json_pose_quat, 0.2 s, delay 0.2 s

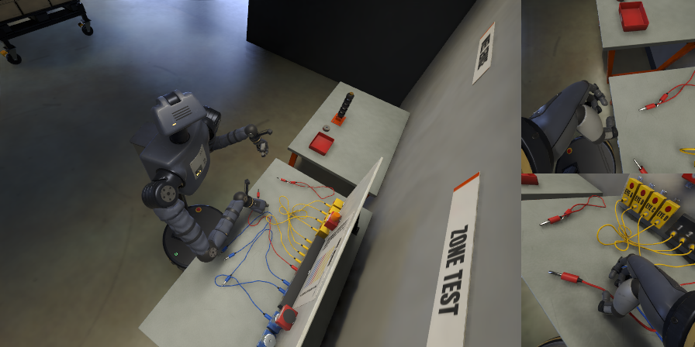R 416 90 21, -5 30 -95, 99 16 0, 16, tips 17 26 107, 17 69 108, 7 44 74, -10 40 66, -22 39 60. L 364 375 138, 44 -42 -79, -9 -90 43, 14, tips 17 -27 107, 17 -67 108, 6 -44 74, -10 -40 66, -21 -39 59. Base. Camera 482 -579 1311, -8 57 -82, 95 29 11
{"right": {"position": [0.416, 0.090, 0.021], "rotation": [0.116, -0.642, -0.751, -0.097], "gripper": 0.016, "thumb": [0.017, 0.026, 0.107], "index": [0.017, 0.069, 0.108], "middle": [0.007, 0.044, 0.074], "ring": [-0.010, 0.040, 0.066], "little": [-0.022, 0.039, 0.060]}, "left": {"position": [0.364, 0.375, 0.138], "rotation": [0.226, 0.946, 0.009, 0.232], "gripper": 0.014, "thumb": [0.017, -0.027, 0.107], "index": [0.017, -0.067, 0.108], "middle": [0.006, -0.044, 0.074], "ring": [-0.010, -0.040, 0.066], "little": [-0.021, -0.039, 0.059]}, "base": [0.000, 0.000, 0.000]}

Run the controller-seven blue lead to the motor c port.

{"right": {"position": [0.417, 0.068, 0.064], "rotation": [0.120, -0.578, -0.803, -0.085], "ring": [-0.010, 0.040, 0.065], "little": [-0.021, 0.039, 0.059]}, "left": {"thumb": [0.017, -0.026, 0.106]}}
